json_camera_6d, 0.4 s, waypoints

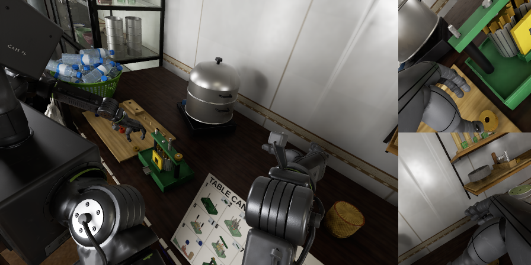R 187 31 436, -6 -30 95, 100 0 6, 81, tips 13 -10 103, 18 89 104, 3 90 105, -11 90 102, -24 88 86. L -297 28 1000, -11 79 60, -87 22 -45, 43, tips 13 -11 104, 20 -67 105, 6 -68 105, -8 -34 56, -18 -33 50. Base. Camera 752, 14 -79 -59
{"right": {"position": [0.187, 0.031, 0.436], "rotation": [0.021, -0.953, -0.301, 0.998, 0.002, 0.061], "gripper": 0.081, "thumb": [0.013, -0.010, 0.103], "index": [0.018, 0.089, 0.104], "middle": [0.003, 0.090, 0.105], "ring": [-0.011, 0.090, 0.102], "little": [-0.024, 0.088, 0.086]}, "left": {"position": [-0.297, 0.028, 1.000], "rotation": [0.488, 0.566, -0.664, -0.866, 0.219, -0.450], "gripper": 0.043, "thumb": [0.013, -0.011, 0.104], "index": [0.020, -0.067, 0.105], "middle": [0.006, -0.068, 0.105], "ring": [-0.008, -0.034, 0.056], "little": [-0.018, -0.033, 0.050]}, "base": [0.000, 0.000, 0.000]}

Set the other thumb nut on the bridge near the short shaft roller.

{"right": {"position": [0.187, 0.030, 0.436], "rotation": [0.020, -0.953, -0.302, 0.998, 0.002, 0.060], "gripper": 0.081, "thumb": [0.013, -0.010, 0.103], "index": [0.018, 0.089, 0.104], "middle": [0.003, 0.090, 0.105], "ring": [-0.011, 0.090, 0.102], "little": [-0.024, 0.088, 0.086]}, "left": {"position": [-0.311, 0.079, 1.047], "rotation": [0.536, 0.567, -0.626, -0.832, 0.231, -0.504], "gripper": 0.043, "thumb": [0.013, -0.011, 0.104], "index": [0.020, -0.068, 0.105], "middle": [0.006, -0.068, 0.105], "ring": [-0.008, -0.034, 0.056], "little": [-0.018, -0.033, 0.050]}, "base": [0.000, 0.000, 0.000]}
